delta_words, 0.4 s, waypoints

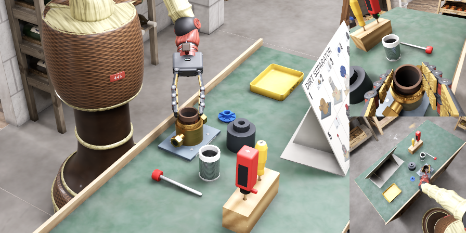R 9 987 1425, -1 54 -84, -100 0 1, 59. Camera 1102, -2 58 81, 100 3 0

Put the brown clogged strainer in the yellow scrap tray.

R right 0 close 15
